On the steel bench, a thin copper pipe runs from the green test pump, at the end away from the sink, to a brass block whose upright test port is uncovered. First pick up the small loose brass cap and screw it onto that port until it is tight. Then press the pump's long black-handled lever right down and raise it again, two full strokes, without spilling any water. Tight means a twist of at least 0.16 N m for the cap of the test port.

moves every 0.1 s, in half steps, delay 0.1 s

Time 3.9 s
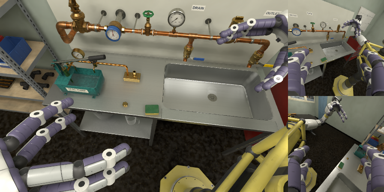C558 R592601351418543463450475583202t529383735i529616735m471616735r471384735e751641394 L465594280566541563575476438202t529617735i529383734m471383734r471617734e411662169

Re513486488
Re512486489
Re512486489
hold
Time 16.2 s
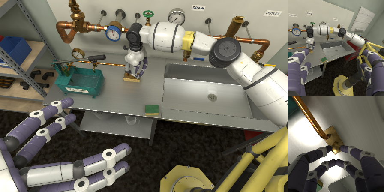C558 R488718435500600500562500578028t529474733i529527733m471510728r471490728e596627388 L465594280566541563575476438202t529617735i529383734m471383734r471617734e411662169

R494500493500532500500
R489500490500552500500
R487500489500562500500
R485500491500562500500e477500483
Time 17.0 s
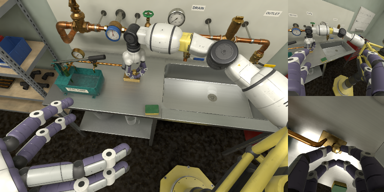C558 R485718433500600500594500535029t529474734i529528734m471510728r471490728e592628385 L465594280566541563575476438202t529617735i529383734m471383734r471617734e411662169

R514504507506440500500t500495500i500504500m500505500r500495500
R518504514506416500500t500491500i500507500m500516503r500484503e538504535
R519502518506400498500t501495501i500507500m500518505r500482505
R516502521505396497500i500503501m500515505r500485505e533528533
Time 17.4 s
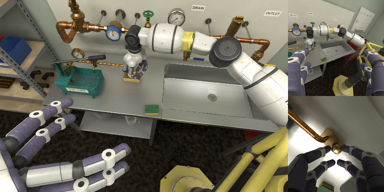C558 R487718434500600504574497567040t529467734i529533734m471517729r471482729e597627388 L465594280566541563575476438202t529617735i529383734m471383734r471617734e411662169

R512502522505398497500i500499501m500509503r500491503e527536530
R507504525505400495500i500498500
R500502525507404494500m500503501
R496500524507406494500
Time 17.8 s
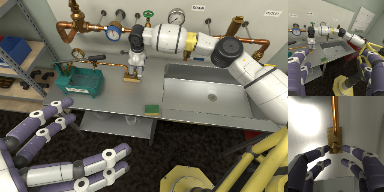C558 R489718439498600508509493599045t530465735i529536735m471533734r471467734e603632394 L465594280566541563575476438202t529617735i529383734m471383734r471617734e411662169

R493500522505406495500r500499500e501506498
R493502520505410495500t500506500i500494500m500494500r500505500e497506497
R491502519503416497500t500512500i500488500m500488500r500511500e495506497
R487500512502430499500t500511500i500488500
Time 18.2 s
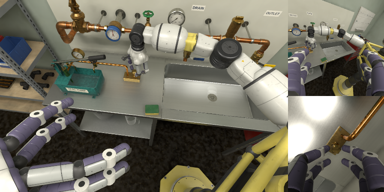C558 R488718444496600509444490582042t530467735i529534734m471533735r471467734e602634394 L465594280566541563575476438202t529617735i529383734m471383734r471617734e411662169

R492498508502458499500t500505498i500493497m500492497r500507498
R496500501502490499500t500513493i500482491m500484492r500515493
R503500497502522501500t500520490i500470486m500475487r500524488
R506498492501546502500t500521491i500470487r500521490
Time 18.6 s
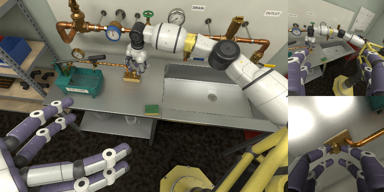C558 R487718445494600508420491559031t530472735i529529735m471521733r471478733e601636393 L465594280566541563575476438202t529617735i529383734m471383734r471617734e411662169

R509496487501568502500t500523491i500468487m500485494r500515494
R510496483499584502500e502486499
R509498479499594504500e502482499
R507498480499596504500e494484493
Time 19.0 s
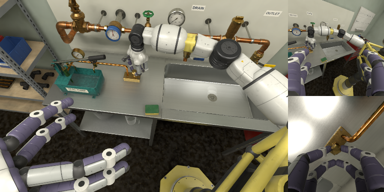C558 R489719443497599510453490588028t529473734i529527734m471509728r471489728e602634394 L465594280566541563575476438202t529617735i529383734m471383734r471617734e411662169

R503498479499596504500e489492490
R498498478499600504500e482496486
R494498477501598504500e474496480
R490498478501602504500e466498474
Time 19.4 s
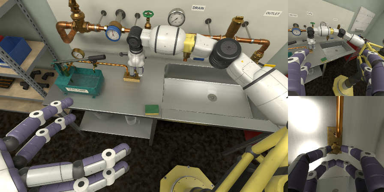C558 R489719438502599510519490598028t529474734i529527734m471509728r471489728e600632392 L465594280566541563575476438202t529617735i529383734m471383734r471617734e411662169

R486498479502600501500e460504465
R483498484502598501500e456508460
R484498486504584501500
R487498489504566501500
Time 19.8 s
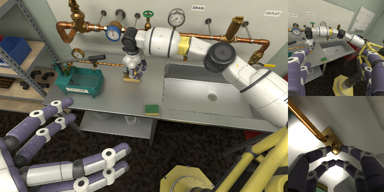C558 R487719434507599507578490562028t529473734i529527734m471509728r471489728e591634385 L465594280566541563575476438202t529617735i529383734m471383734r471617734e411662169

R492498494504540501500
hold
R501496498502504499500
hold
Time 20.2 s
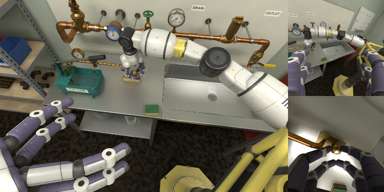C558 R485719433508599506593490534028t529473734i529527734m471509728r471489728e586636380 L465594280566541563575476438202t529617735i529383734m471383734r471617734e411662169

hold
R500498500500500500500i499468487
Ri499468487
Ri499468487
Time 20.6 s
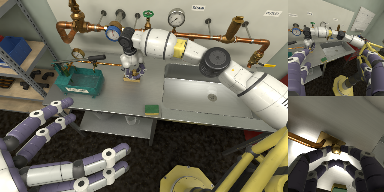C558 R485719433508599506593490534028t529473734i529527734m471509728r471489728e586636380 L465594280566541563575476438202t529617735i529383734m471383734r471617734e411662169

Rt501523491i498468487
Ri498468487
R501498498502500499500t501512496i499483494m500493497r500507497
R501498498502498499500t499500500i500499500m500501500r500499500
R506498500502482499500t500498500i500502500m500503500r500497500
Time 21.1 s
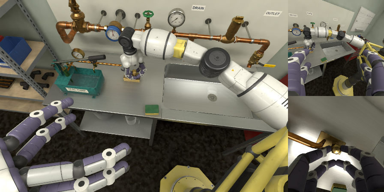C558 R485719433508599506593490535029t529473734i529527734m471509728r471489728e586636380 L465594280566541563575476438202t529617735i529383734m471383734r471617734e411662169

R511498503500454500500t500496500i500504500m500505500r500495500
R517498510499426498500t500493499i500507499m500514502r500487502
R521498515498408499500t500494500i500508500m500518504r500484504e549486543
R517500518495400497500t501498501i500504501m500516505r500485505e546488535
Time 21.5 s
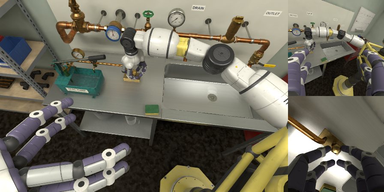C558 R487719434507599509578489561038t529468734i529532734m471516729r471482729e591634385 L465594280566541563575476438202t529617735i529383734m471383734r471617734e411662169

R514500523495398497500t501500501i500500501m500510504r500490504e539494529
R509500525498400499500m500506502e530502527
R505500526498402499500m500503501r500497501e526508522
R500498525499402498500m500502501e519510518
